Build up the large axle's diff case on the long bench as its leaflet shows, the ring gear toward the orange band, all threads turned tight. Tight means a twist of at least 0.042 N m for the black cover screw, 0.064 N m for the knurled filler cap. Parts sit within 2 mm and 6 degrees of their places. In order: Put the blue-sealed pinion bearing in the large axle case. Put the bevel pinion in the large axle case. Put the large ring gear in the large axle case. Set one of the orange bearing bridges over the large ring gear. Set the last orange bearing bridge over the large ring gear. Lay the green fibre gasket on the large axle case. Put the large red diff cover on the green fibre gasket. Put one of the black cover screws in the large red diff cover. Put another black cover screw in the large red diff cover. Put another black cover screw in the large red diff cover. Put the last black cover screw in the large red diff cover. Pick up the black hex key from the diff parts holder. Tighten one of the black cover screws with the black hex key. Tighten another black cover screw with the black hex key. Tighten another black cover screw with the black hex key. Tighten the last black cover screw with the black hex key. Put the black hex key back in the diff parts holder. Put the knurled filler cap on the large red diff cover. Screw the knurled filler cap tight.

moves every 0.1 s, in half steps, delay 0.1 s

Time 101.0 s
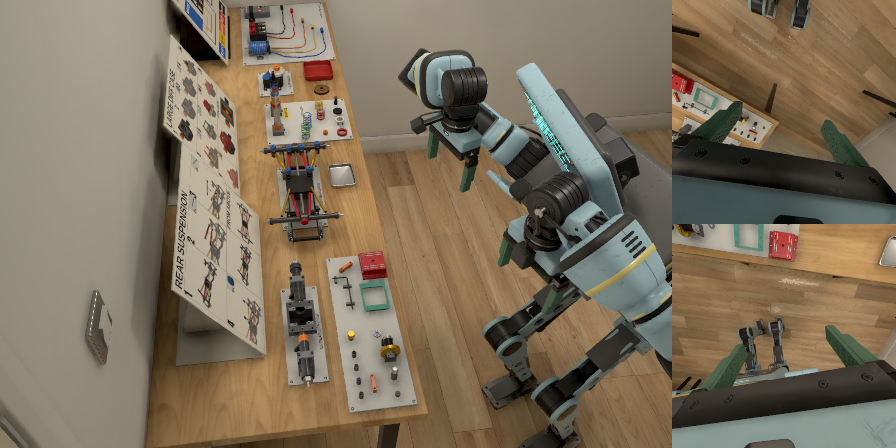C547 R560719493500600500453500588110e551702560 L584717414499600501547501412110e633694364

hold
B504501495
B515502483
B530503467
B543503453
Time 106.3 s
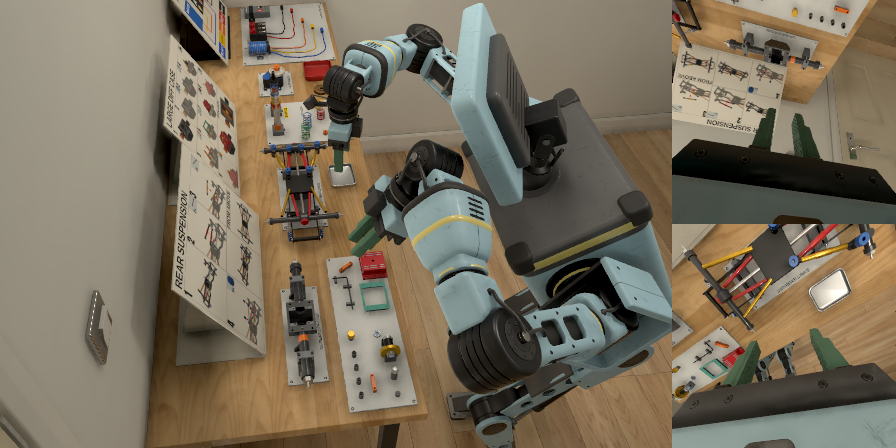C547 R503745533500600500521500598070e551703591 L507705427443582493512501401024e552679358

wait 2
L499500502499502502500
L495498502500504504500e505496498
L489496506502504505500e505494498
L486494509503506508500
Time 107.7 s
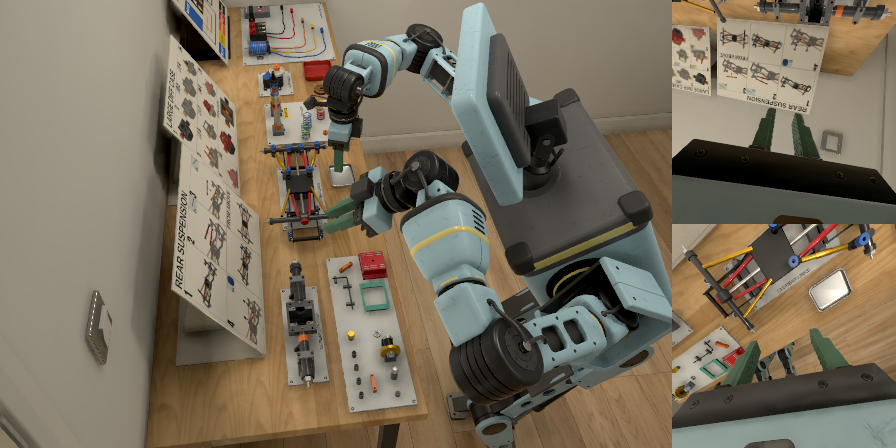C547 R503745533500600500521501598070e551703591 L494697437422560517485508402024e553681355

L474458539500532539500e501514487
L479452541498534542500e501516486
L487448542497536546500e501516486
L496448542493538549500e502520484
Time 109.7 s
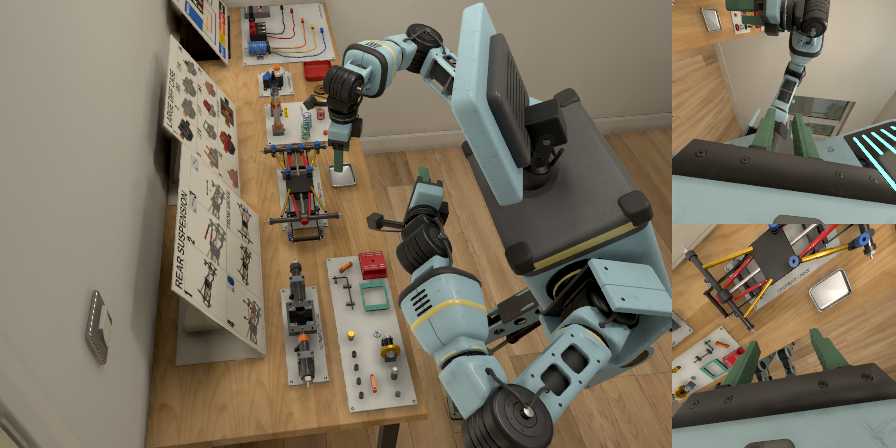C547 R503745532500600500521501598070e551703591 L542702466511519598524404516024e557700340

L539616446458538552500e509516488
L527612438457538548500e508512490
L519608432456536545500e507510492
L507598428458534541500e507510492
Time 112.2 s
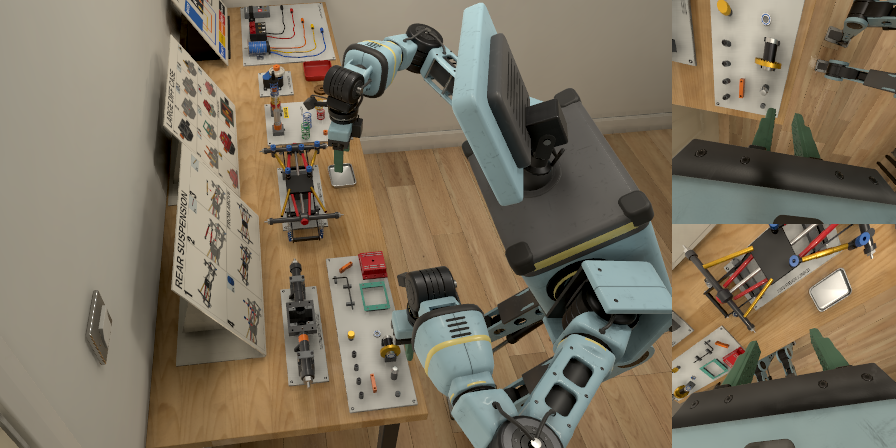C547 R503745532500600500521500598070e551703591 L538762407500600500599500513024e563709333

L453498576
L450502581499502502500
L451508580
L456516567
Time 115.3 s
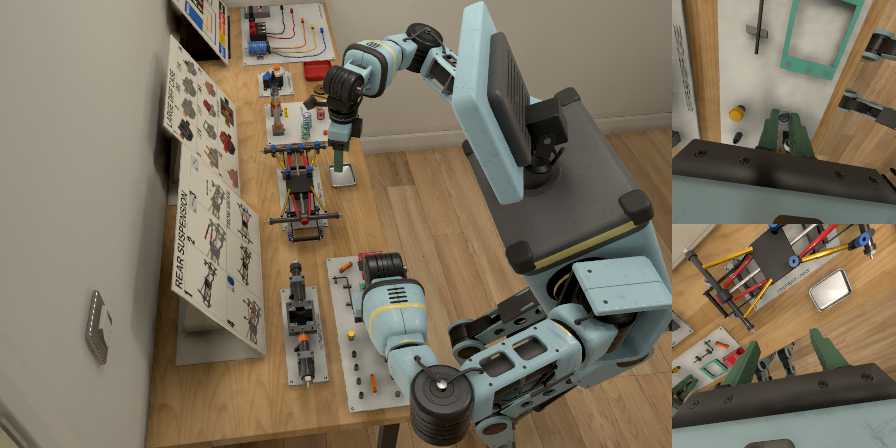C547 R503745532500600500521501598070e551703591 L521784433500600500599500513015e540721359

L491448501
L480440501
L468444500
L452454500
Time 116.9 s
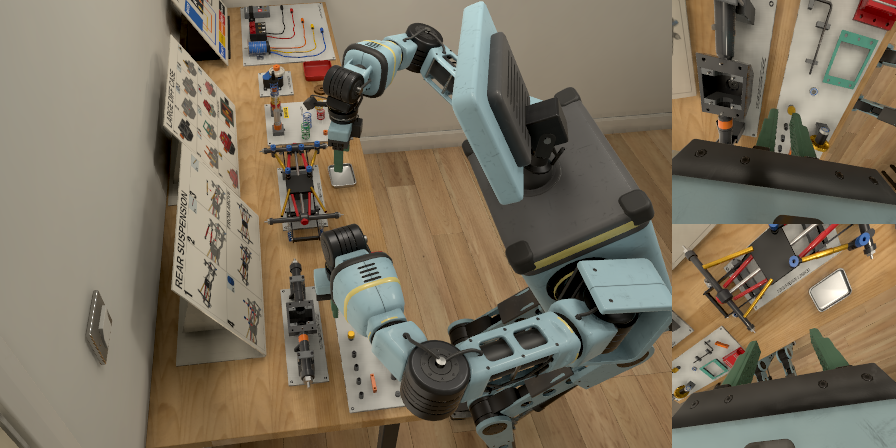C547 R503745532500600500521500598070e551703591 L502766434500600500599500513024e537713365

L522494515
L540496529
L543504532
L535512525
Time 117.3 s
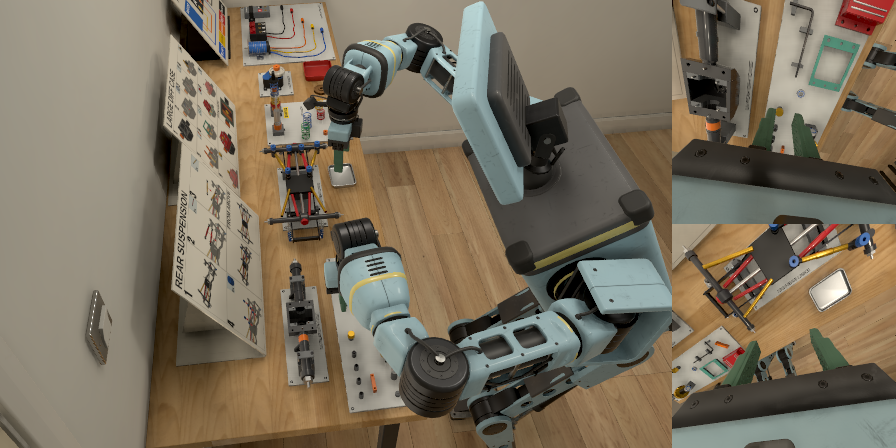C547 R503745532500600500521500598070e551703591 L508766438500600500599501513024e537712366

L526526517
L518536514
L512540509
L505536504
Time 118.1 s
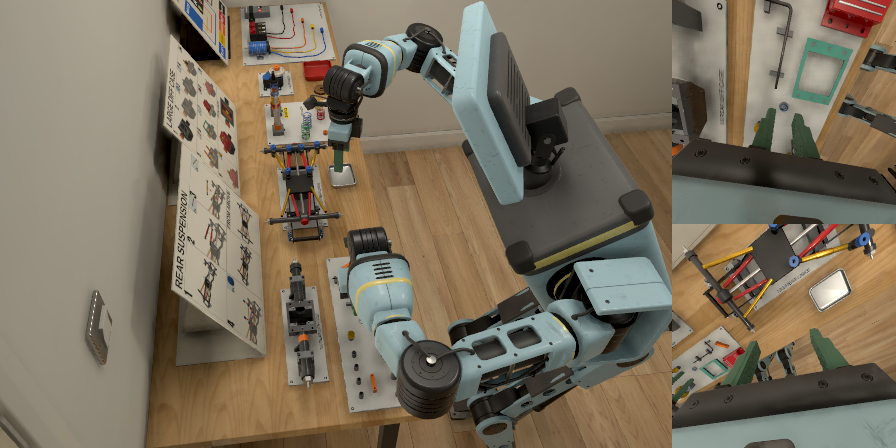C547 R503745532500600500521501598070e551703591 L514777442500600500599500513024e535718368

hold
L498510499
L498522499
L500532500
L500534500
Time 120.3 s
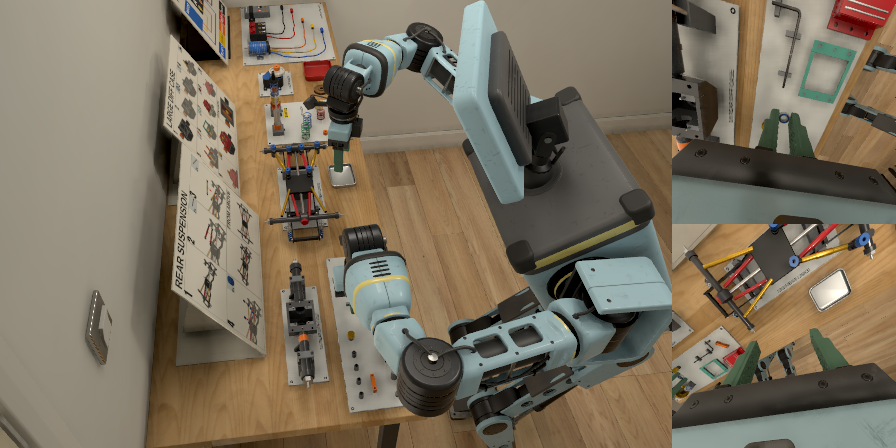C547 R503745532500600500521501598070e551703591 L510772441500600500599500513015e536716368

L431470483
L415482481
L403492479
L409500479
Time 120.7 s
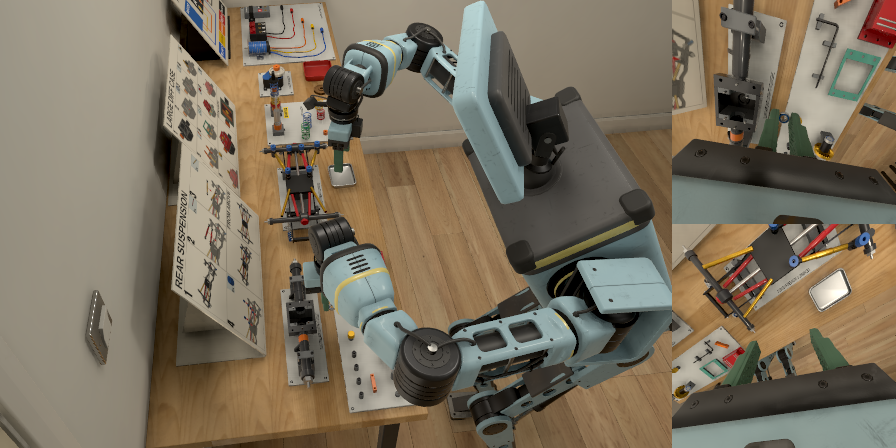C547 R503745532500600500521500598070e551703591 L494766437500600500599500513015e535713371

L429502483
L455502489
L476500495
L490500498
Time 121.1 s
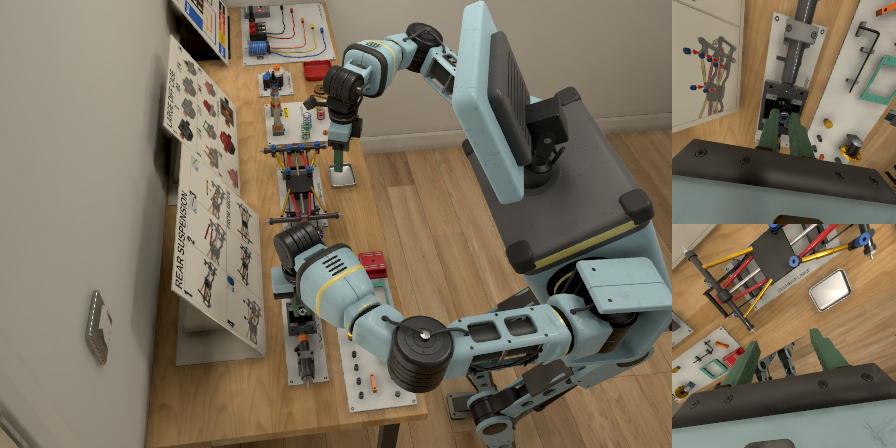C547 R503745532500600500521500598070e551703591 L481766434500600500599500513015e533714377

hold
hold
hold
L502512501
L502524501500498500500
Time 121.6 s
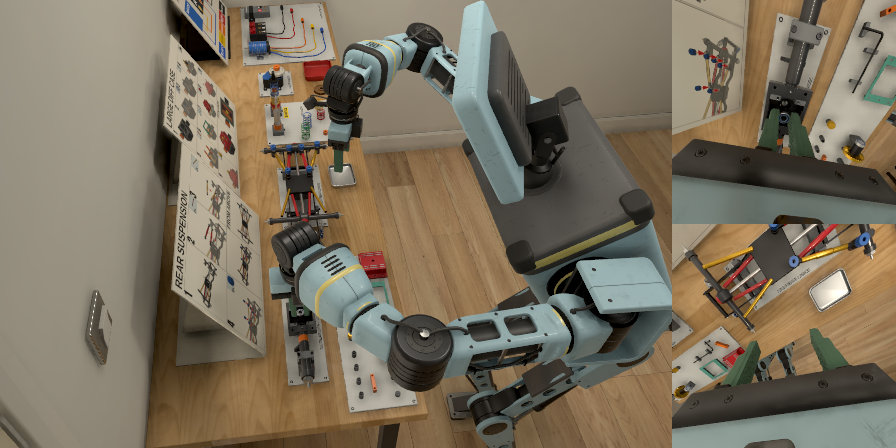C547 R503745532500600500521501598070e551703591 L480766434500600500599500513015e533714378

L501532503
L499536502
L500534500
L500528500
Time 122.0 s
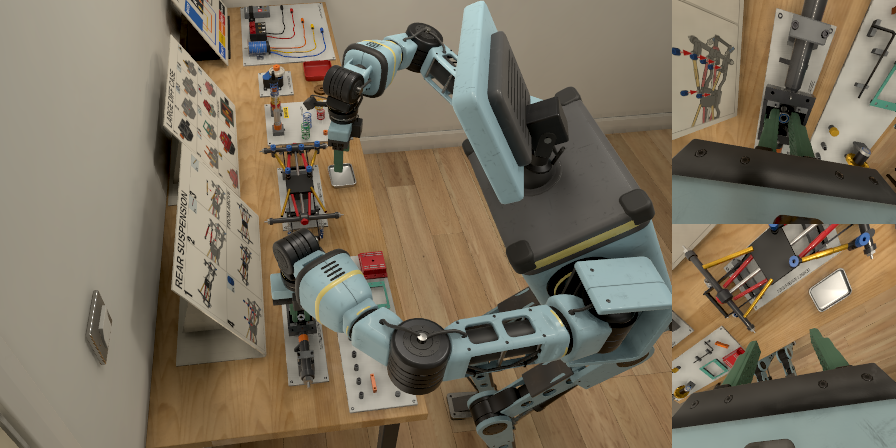C547 R503745532500600500521501598070e551703591 L480773434500600500599500514015e532717378

L500518500502500501500
L502512501
L500506500
hold
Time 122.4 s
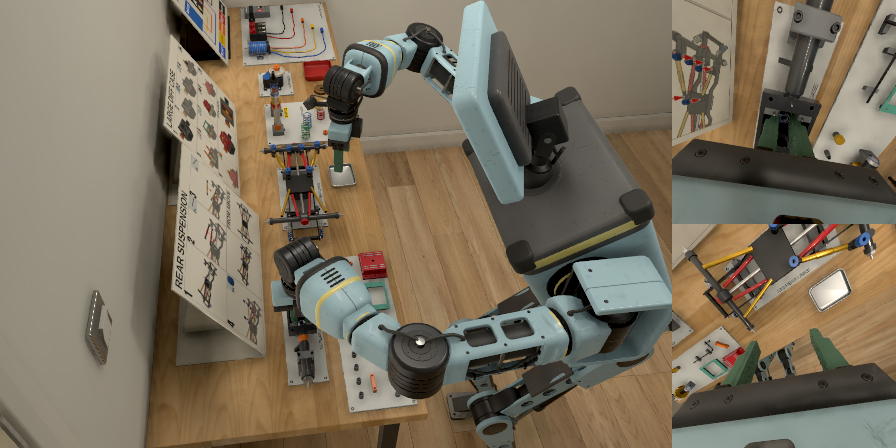C547 R503745532500600500521501598070e551703591 L480777434500600500599500514015e533720377

hold
hold
L500500500500500500510
L500500500500500500505
hold
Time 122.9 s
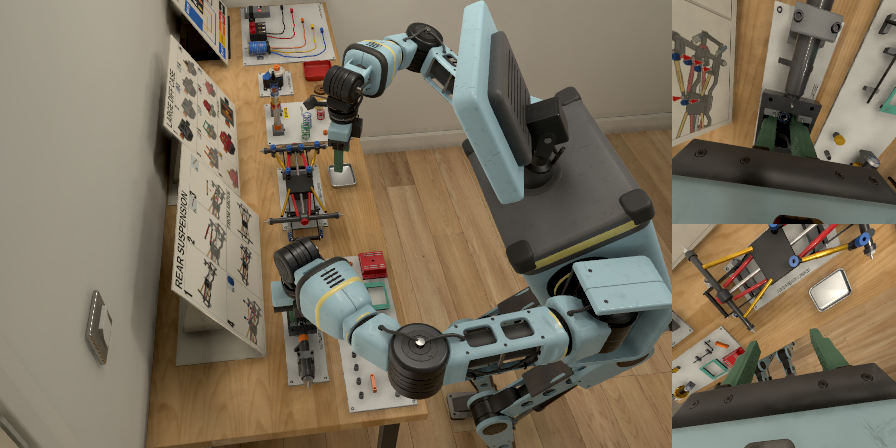C547 R503745532500600500521501598070e551703591 L480777434500600500599500514020e532720378

hold
L500492500
L500478500
L500462500
L500450500
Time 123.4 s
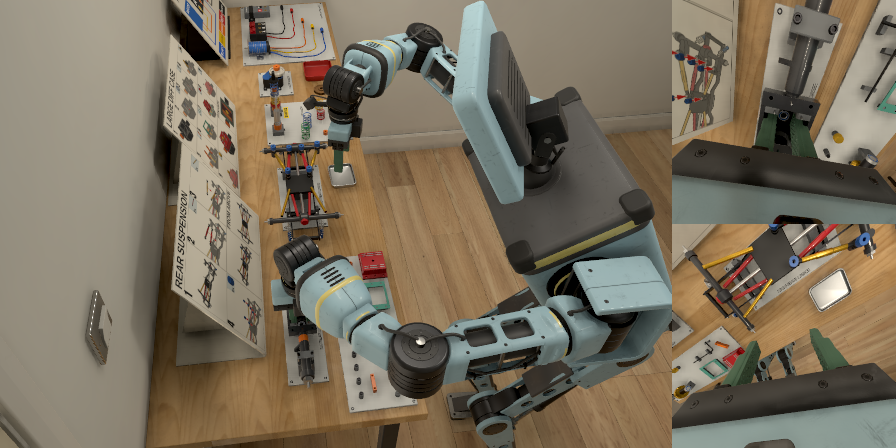C547 R503745532500600500521500598070e551703591 L480775434500600501599500514020e532718377

L511450494
L530468484
L550484471e516484448
L570492459
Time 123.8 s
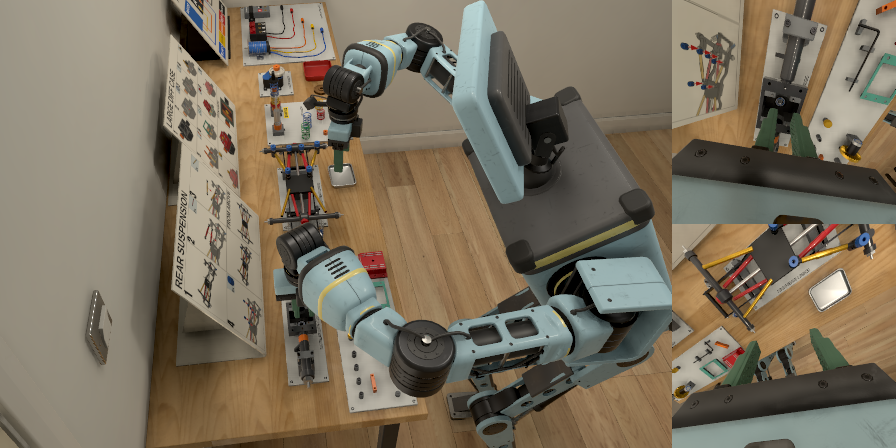C547 R503745533500600499521501598070e551703591 L483766433500600500599500514020e534714374

L586494452
L588494451
L588500451
L588502451499500497500
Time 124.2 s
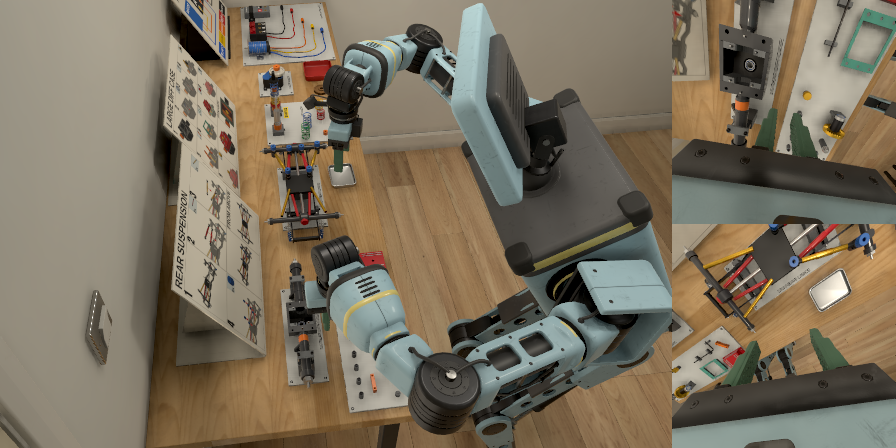C547 R503745532500600499521501598070e551703591 L500765423499600500599501514020e541712357

L591506450
L588512451
L580520456e553504444
L563528465
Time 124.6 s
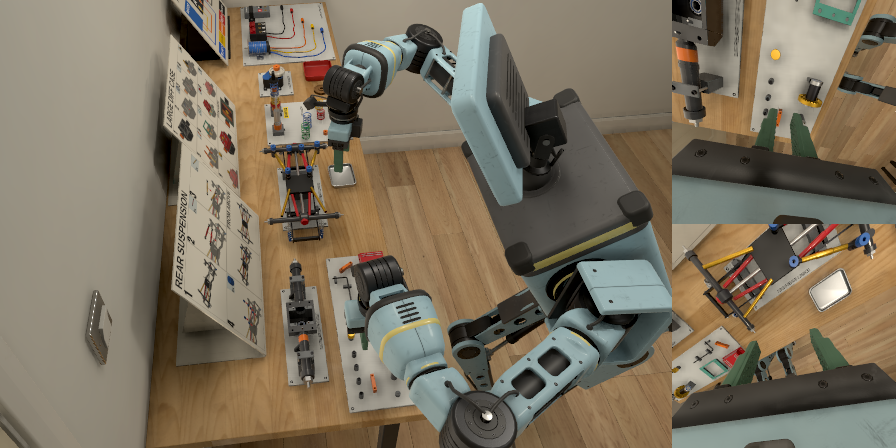C547 R503745532500600499521501598070e551703591 L519766412499600500599501514020e552713342

L541530478
L522528489
L508518497
hold
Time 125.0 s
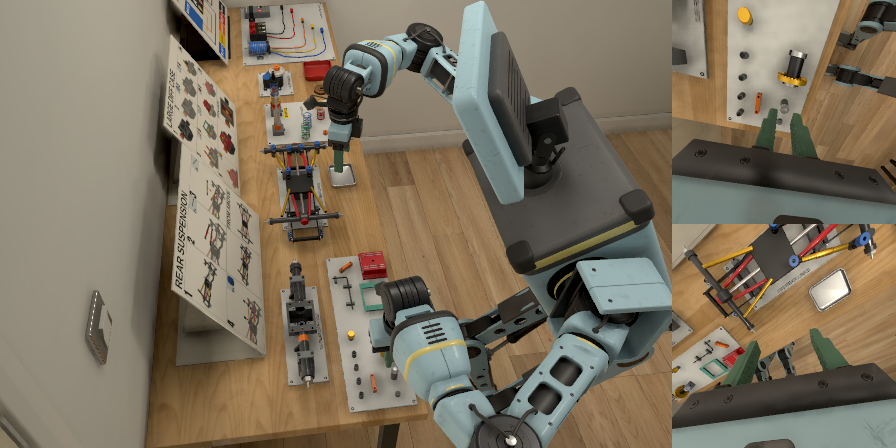C547 R503745532500600500521501598070e551703591 L529772407500600500599500514020e559716336

hold
hold
L498508499
L498516499
L500522500
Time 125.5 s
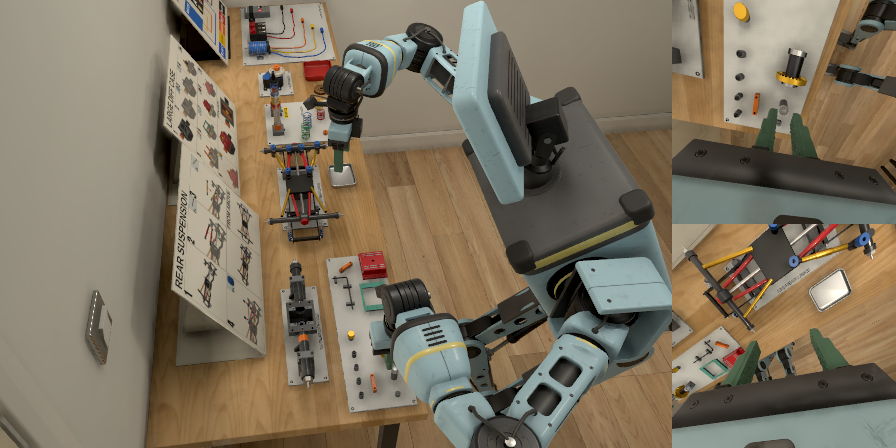C547 R503745532500600500521501598070e551703591 L529773407500600500599500514020e559716336

L500524500
L500520500
L500514500
hold
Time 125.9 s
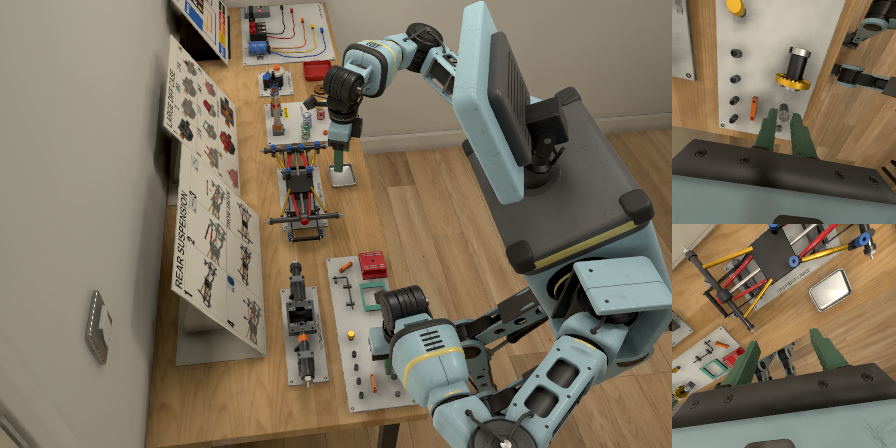C547 R503745532500600500521501598070e551703591 L529778407500600500599500514020e559719336

L500502500
hold
hold
L500500500500502500489
hold
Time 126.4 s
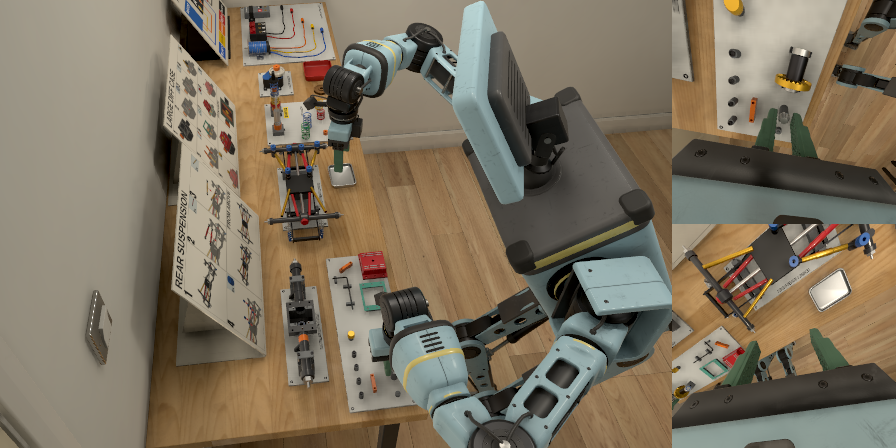C547 R503745532500600500521501598070e551703591 L529779407500600500599500514020e559719336

L500500500500500500500
hold
L500496500
L500490500
L500482500
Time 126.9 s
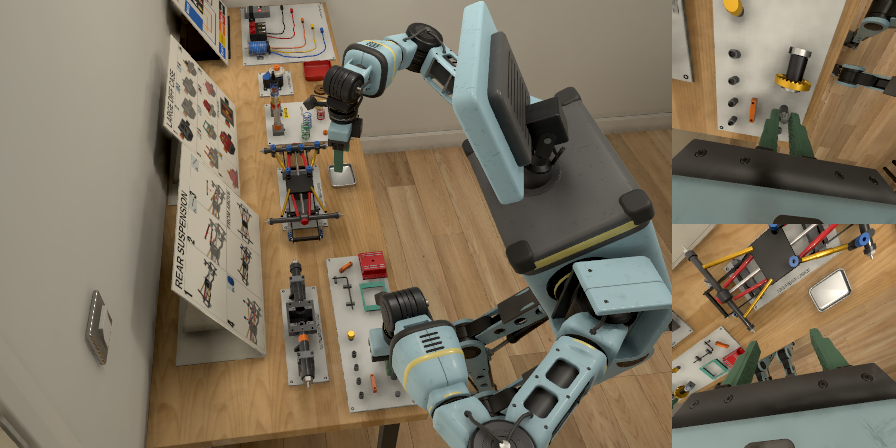C547 R503745532500600500521500598070e551703591 L529779407500600500599500514014e559719336

L500478500
L500476500
L500472500
L497466501
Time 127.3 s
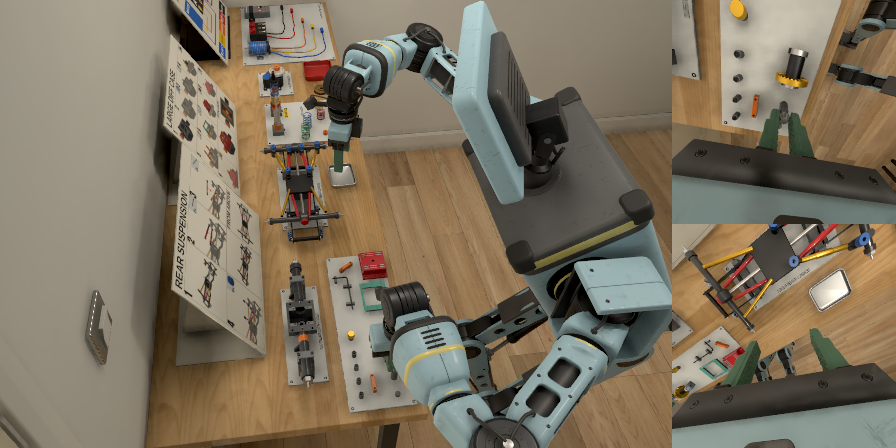C547 R503745532500600500521501598070e551703591 L529774407500600500599500514014e559717336

L491458505
L478454511e485470516
L462458519
L442466531
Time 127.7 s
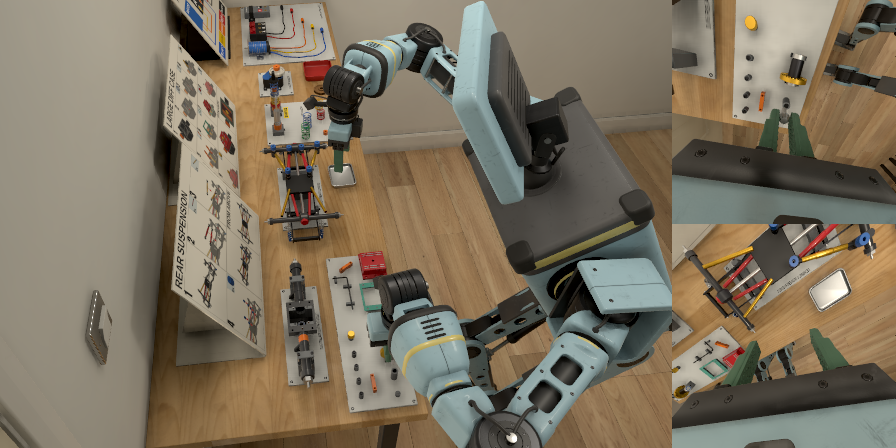C547 R503745532500600500521500598070e551703591 L527765408500600500599500514014e557713337

L425472541
L414482549
L408490552
L406498551
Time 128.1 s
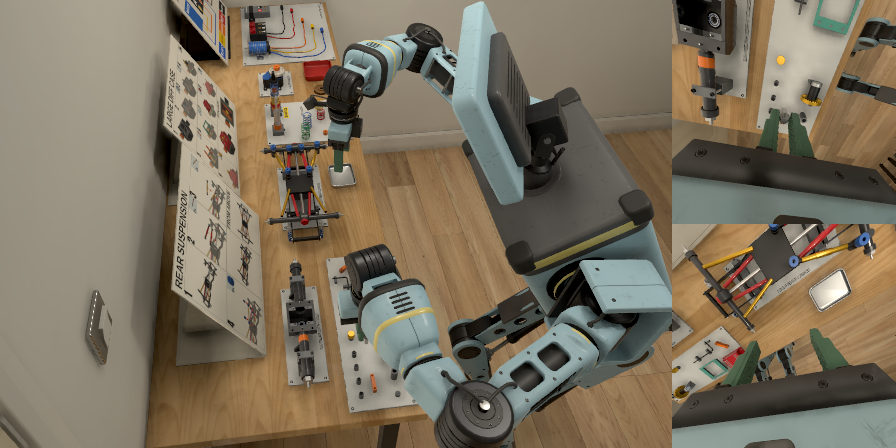C547 R503745532500600500521500598070e551703591 L512759416501600500599499514014e547710348

L407502549
L407504549e458496582
L406508551
L423516542
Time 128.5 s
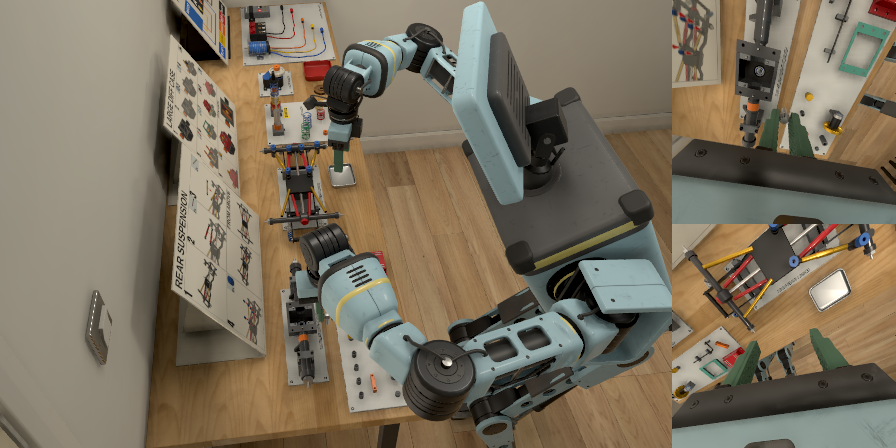C547 R503745532500600500521500598070e551703591 L492759428501600500599499514014e537709366

L453528526
L478538511
L493546501
L498542499
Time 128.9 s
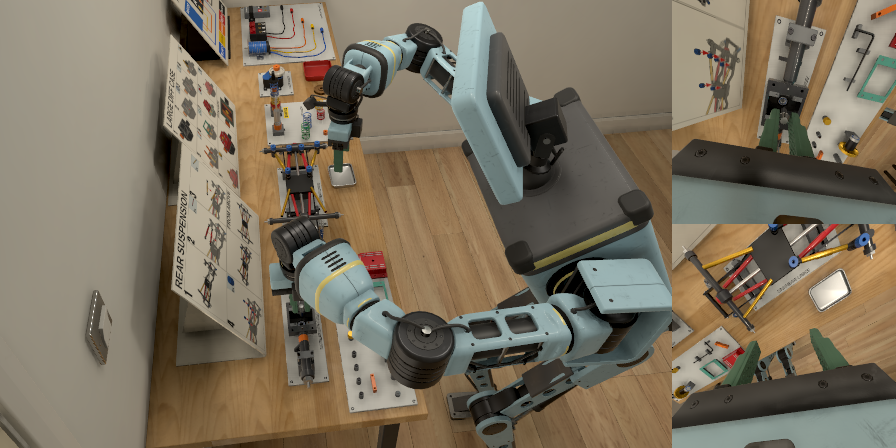C547 R503745533500600500521500598070e551703591 L480764434501600500599499514014e533712378

L500524500
hold
hold
hold
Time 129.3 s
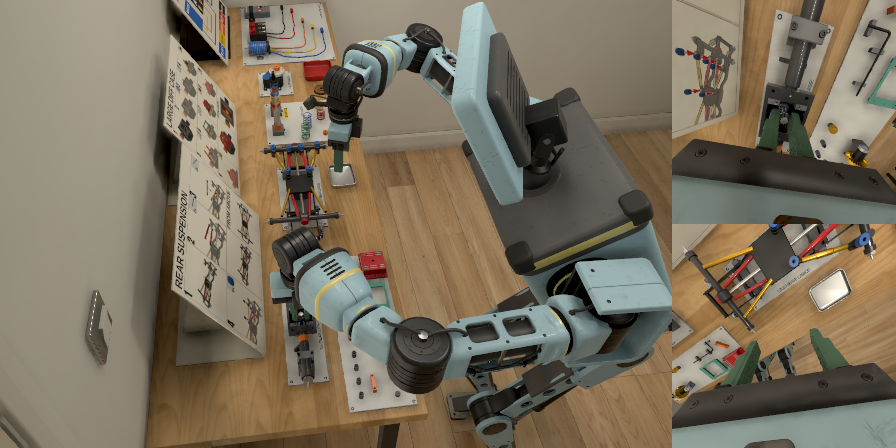C547 R503745532500600500521501598070e551703591 L480770434500600500599500514014e532715378

L500504500
L500508500
L500510500
L500510500502500501500
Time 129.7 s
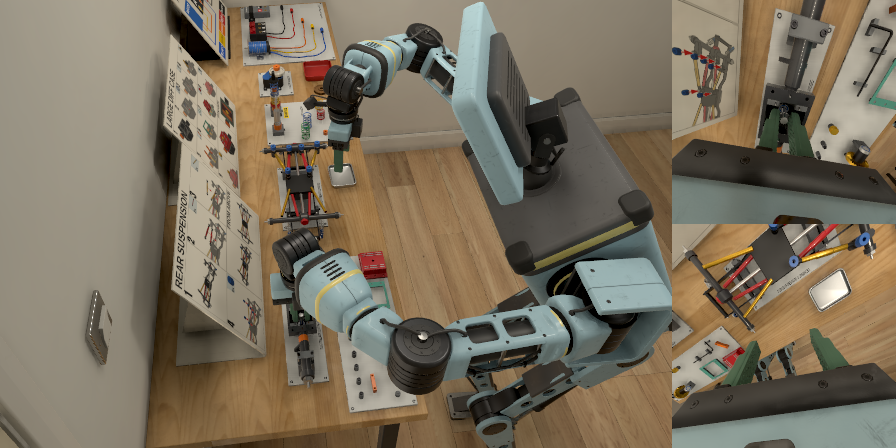C547 R503745532500600500521501598070e551703591 L480771434500600500599500514014e532716378

L500512500
L500512500
L500512500
L500510500
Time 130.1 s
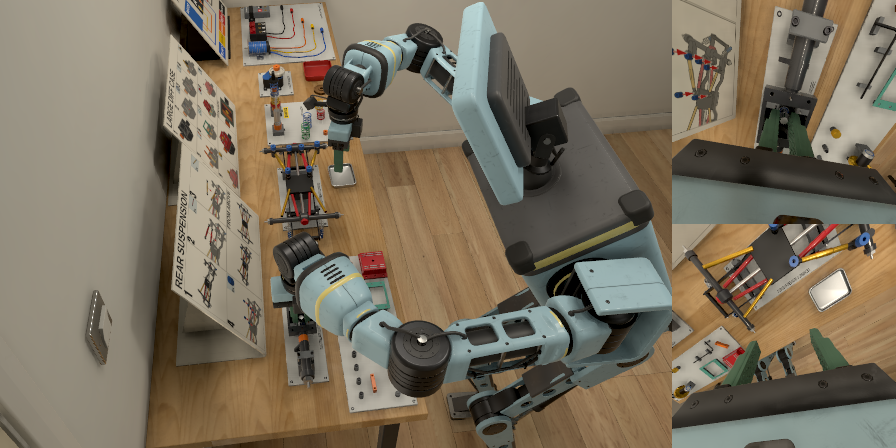C547 R503745532500600500521501598070e551703591 L480774434500600501599500514014e532717377

L500510500
L500512500
L500512500
L500510500
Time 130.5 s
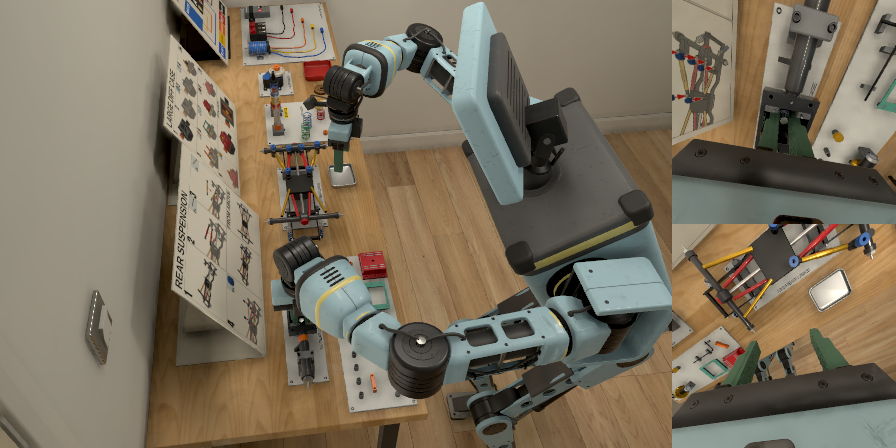C547 R503745532500600500521501598070e551703591 L480776434500600501599500514014e532718377

L500508500
hold
hold
L500502500500500500510
L500502500500500500505
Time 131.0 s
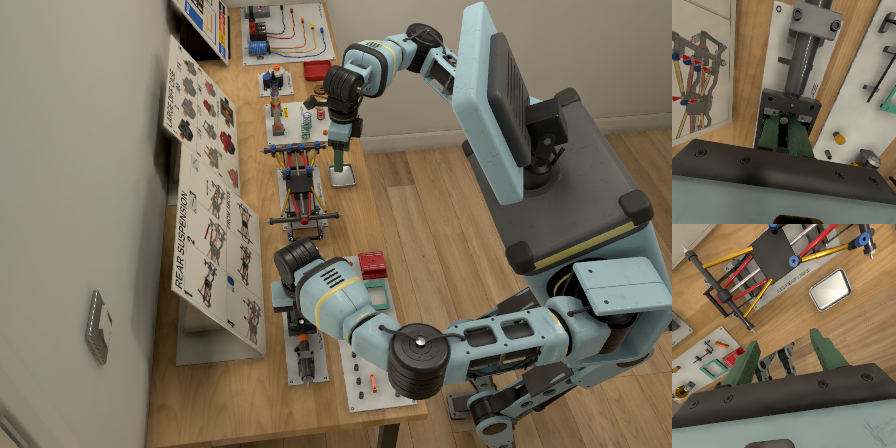C547 R503745532500600500521501598070e551703591 L480777434500600501599500514014e532719377

hold
hold
L500500500
L500488500
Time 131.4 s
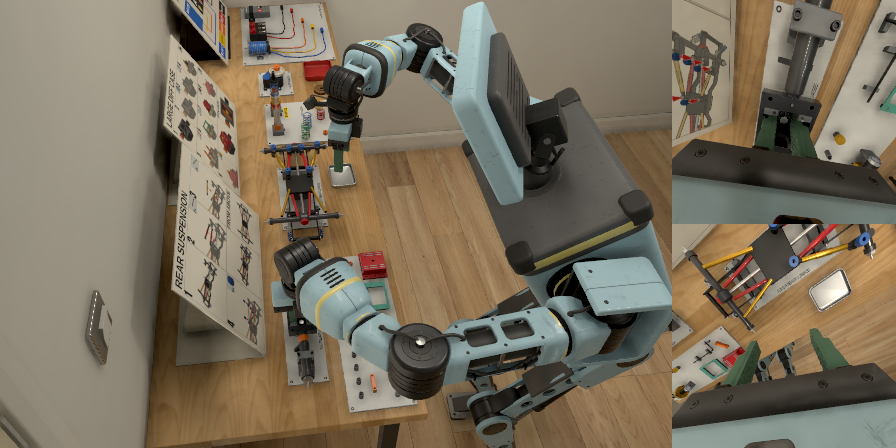C547 R503745532500600500521501598070e551703591 L480777434500600501599500514019e532719377

L500472500
L500456500
L503452499
L521464496
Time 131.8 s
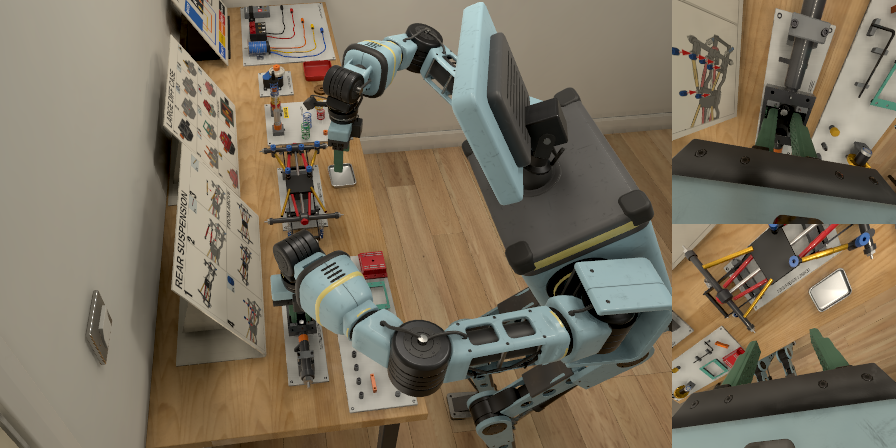C547 R503745532500600500521501598070e551703591 L480771434500600501599500514019e533716377

L543476489
L572486481
L592492479
L602496476e530490435
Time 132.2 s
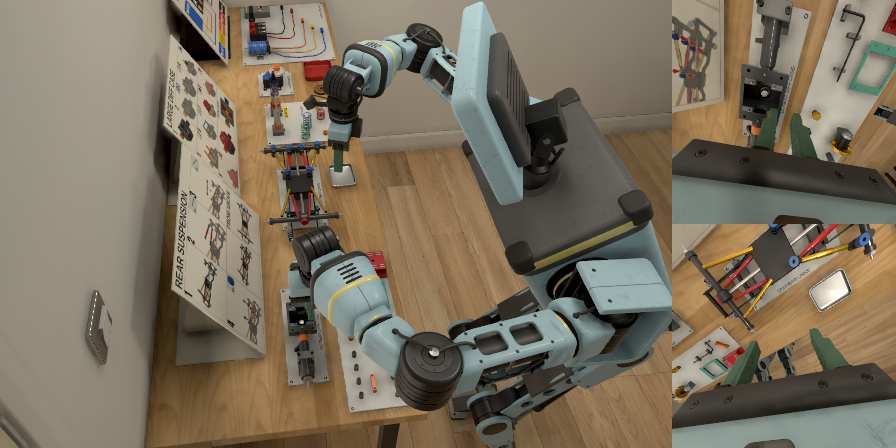C547 R503745532500600499521501598070e551703591 L492766431499600501599501514019e535713369

L602500476e533488438
L602504476499500497500
L600510477
L588518479
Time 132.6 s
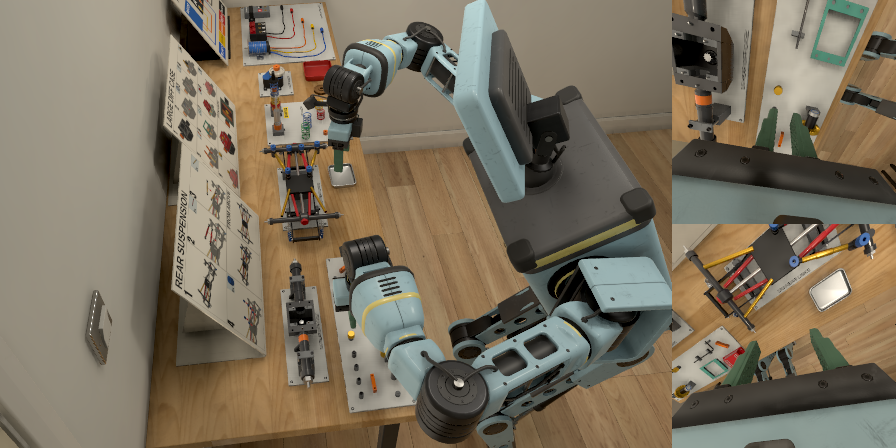C547 R503745532500600499521501598070e551702591 L514766426499600500599501514019e542712356

L571522483
L545524490
L519520497
hold
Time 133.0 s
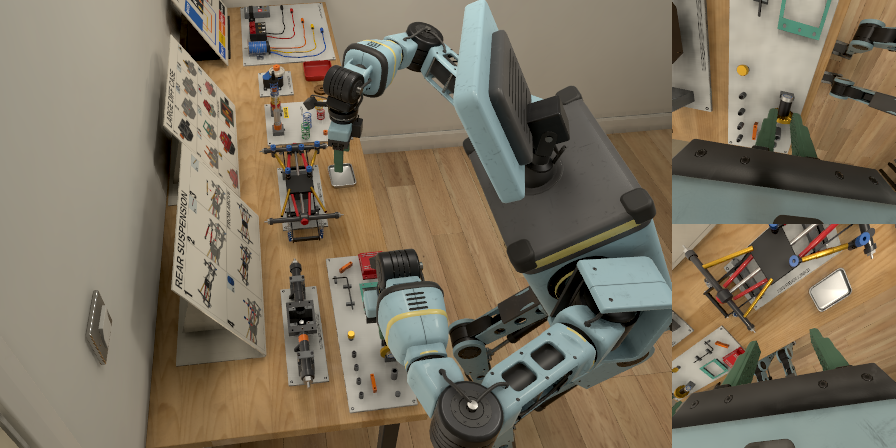C547 R503745532500600500521501598070e551702591 L527771423500600500599500514019e547714348

L500504500
hold
L500500500
L500500500500500500509
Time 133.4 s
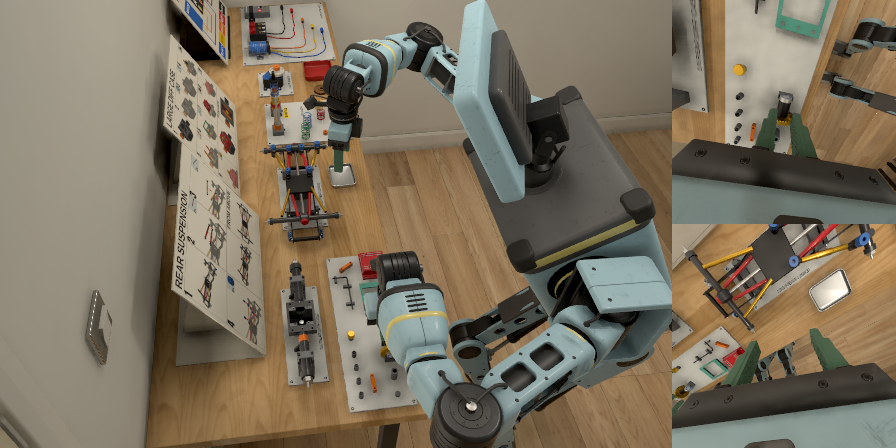C547 R503745532500600500521501598070e551702591 L527772423500600500599500514019e547715348

L500504500
L500512500
L498522499
L497528501
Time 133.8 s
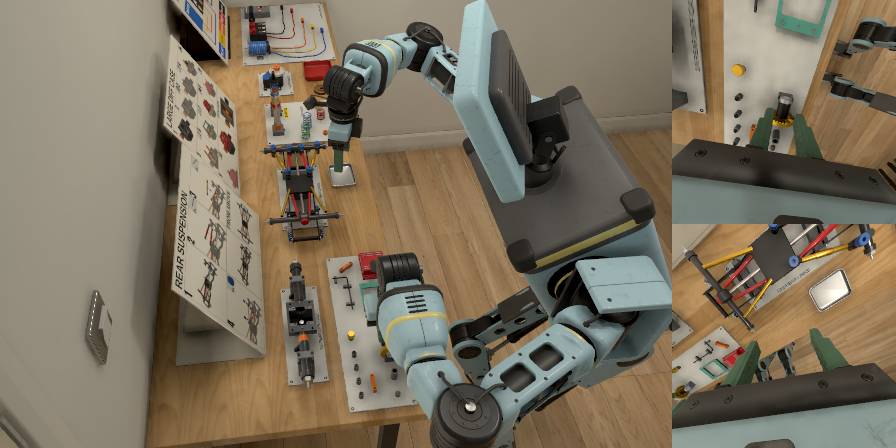C547 R503745532500600500521501598070e551702591 L527773423500600500599500514028e547716348

L499528502
L502526501
L502522501
L500518500
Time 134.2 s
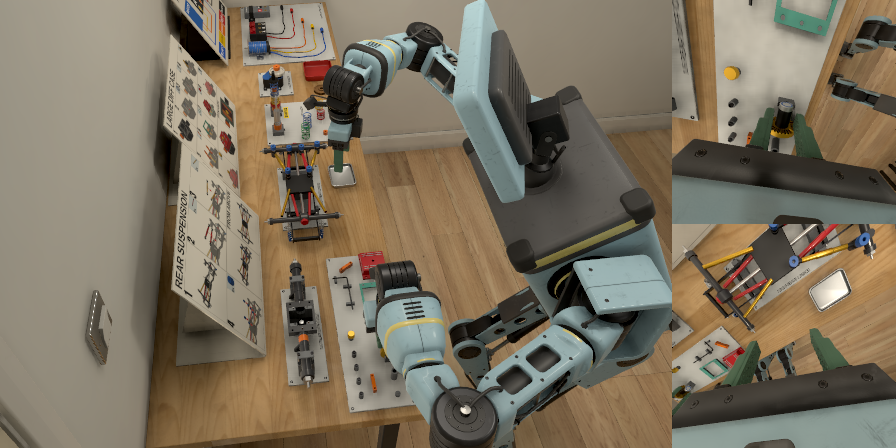C547 R503745532500600500521501598070e551702591 L527779423500600500599500514028e547719349

hold
hold
hold
L500500500500500500481
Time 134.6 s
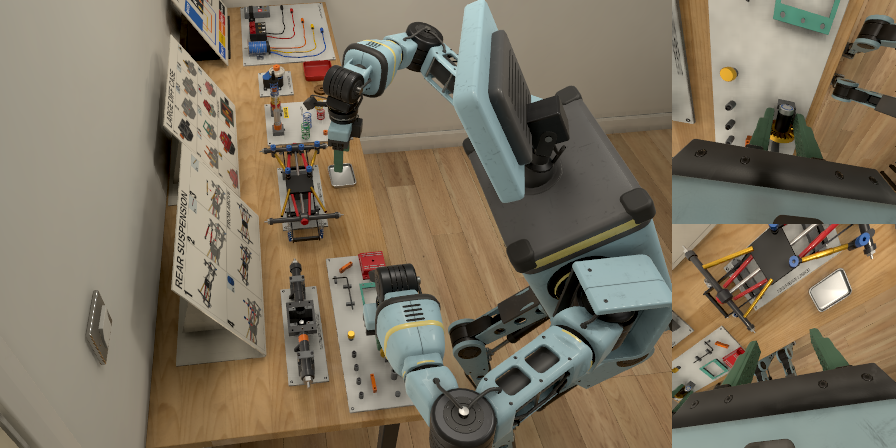C547 R503745532500600500521501598070e551702591 L527781423500600500599500514028e547720349

hold
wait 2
L500498500
L500494500
L500488500e498486499
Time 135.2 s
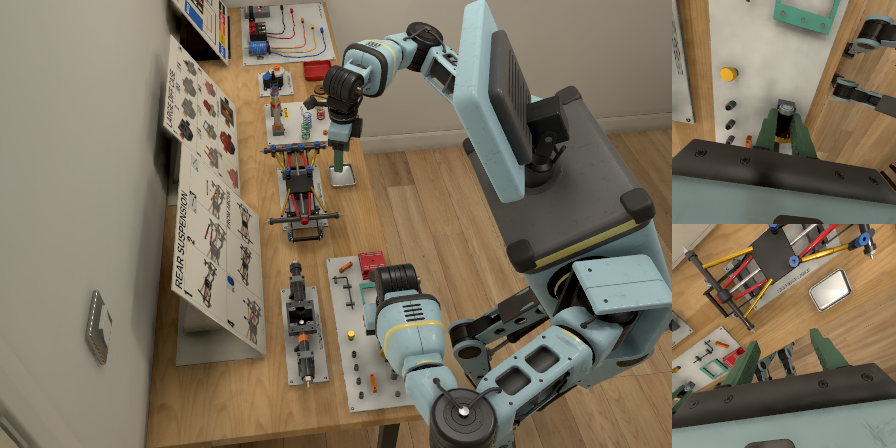C547 R503745532500600500521501598070e551702591 L527781423500600500599500514019e547720349

L500484500
L497472501
L493450501
L483442504
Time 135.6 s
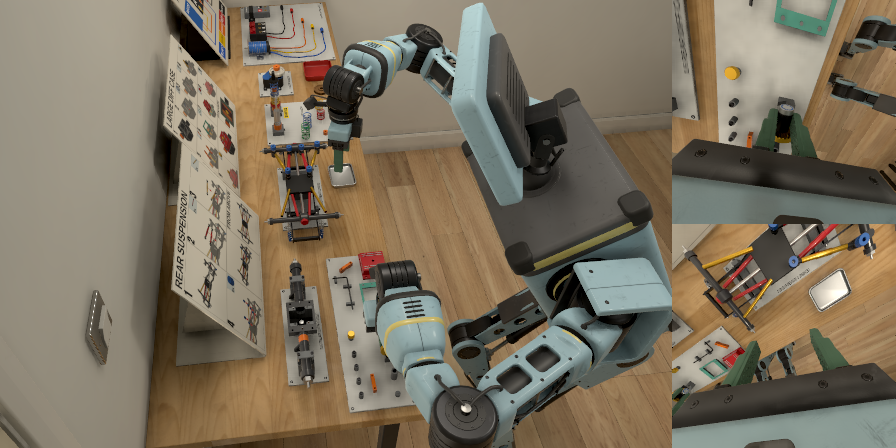C547 R503745533500600500521500598070e551703591 L527777423500600500599500514019e546718349

L468440509
L450448512
L431458518
L414472522
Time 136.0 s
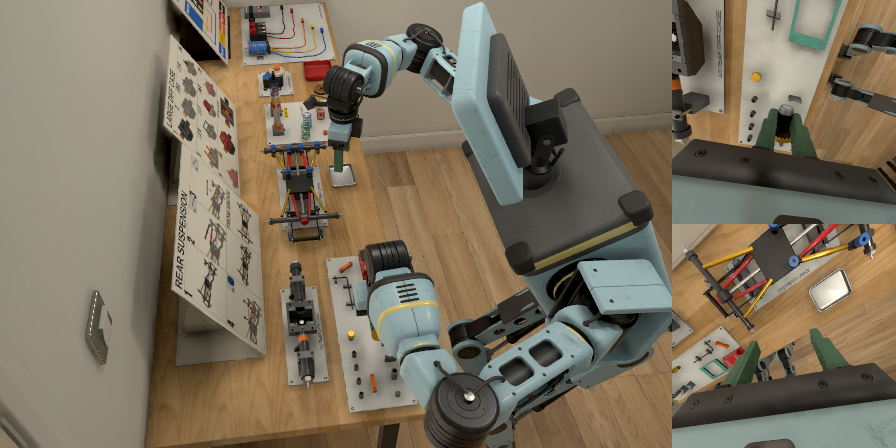C547 R503745532500600500521500598070e551703591 L520765425500600500599500514019e545712352

L403484526e470486555
L399494526
L397500526
L402508525
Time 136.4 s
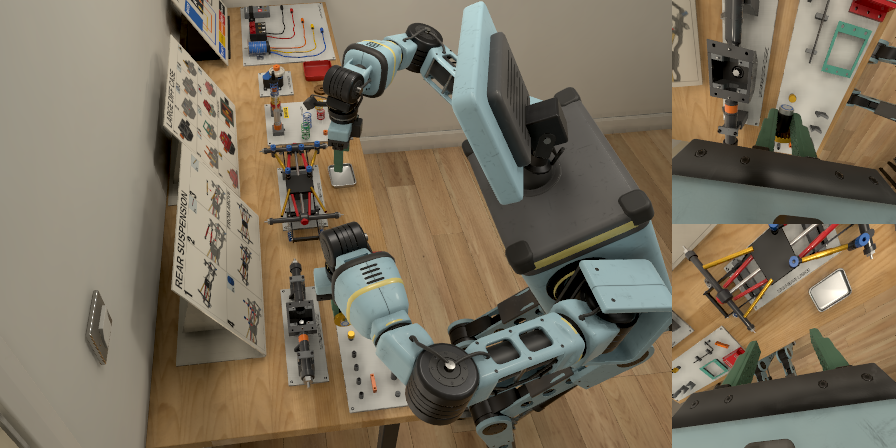C547 R503745532500600500521500598070e551703591 L500760430501600500599499514019e538709363

L409510524
L433514516
L467516508
L491516501
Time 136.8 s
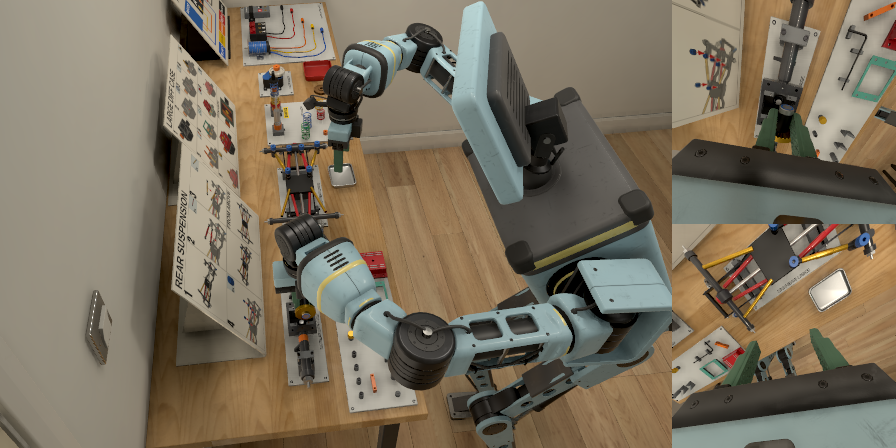C547 R503745533500600500521500598070e551703591 L481762435501600500599499514019e533711378

L498510499
L500506500
hold
L500500500
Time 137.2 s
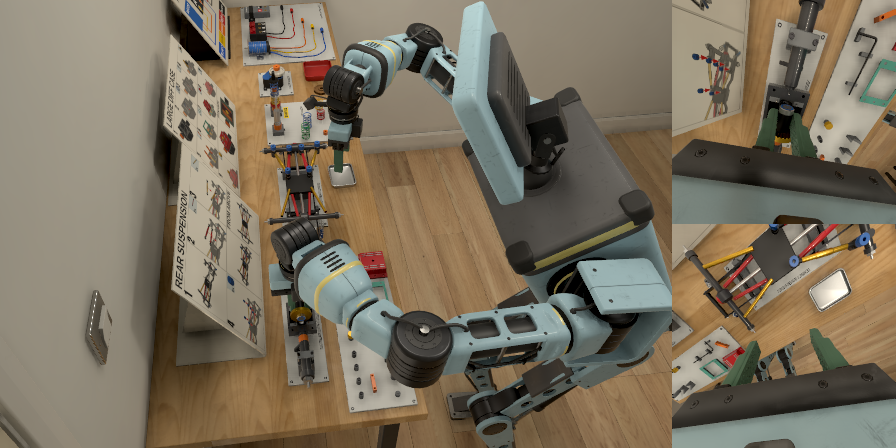C547 R503745532500600500521500598070e551703591 L480765435500600500599500514019e532713379

hold
hold
L500500500
L500504500
L500510500
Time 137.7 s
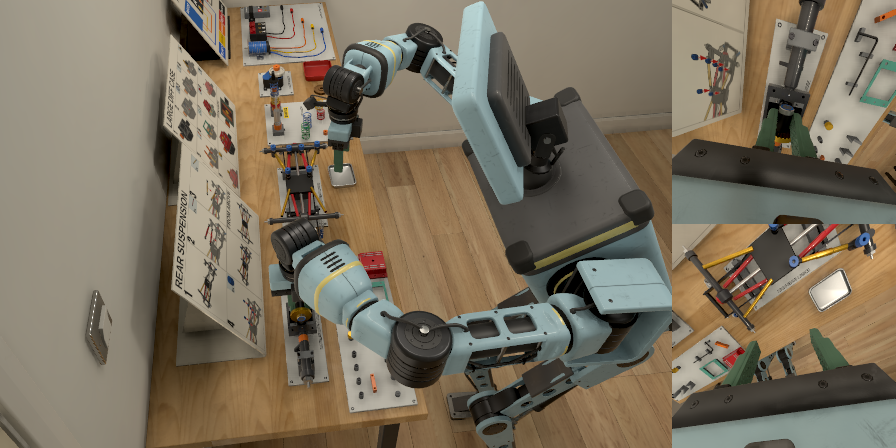C547 R503745532500600500521501598070e551703591 L480765435500600500599500514019e532713379

L500510500
L500510500
L502510501
L502510501
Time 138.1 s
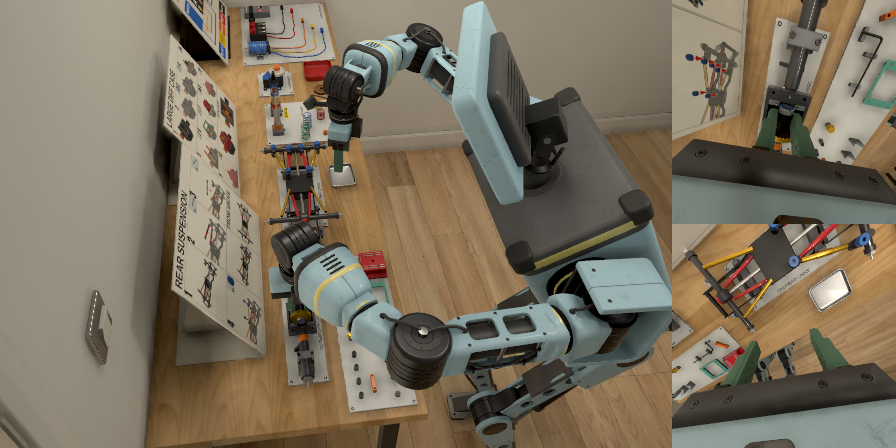C547 R503745532500600500521501598070e551703591 L480768435500600500599500514019e532714379

L500508500
L501510498
L500510500
L500508500
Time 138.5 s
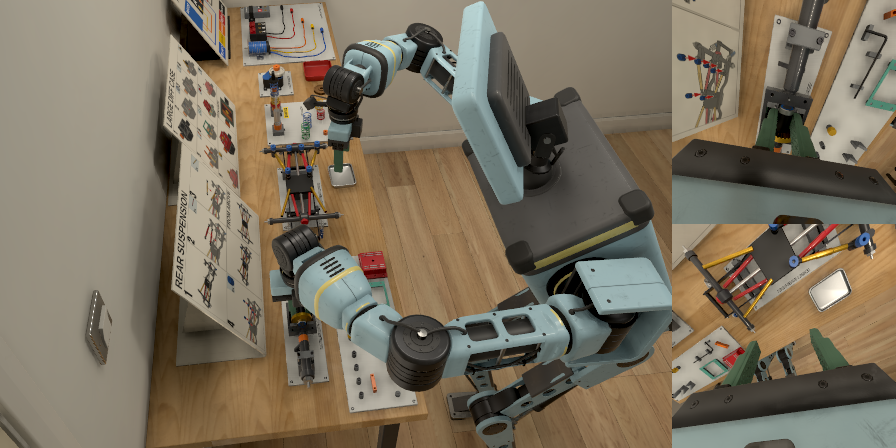C547 R503745532500600500521501598070e551703591 L480770435500600500599500514019e532715379

L500508500
L500510500
L500510500
L500506500
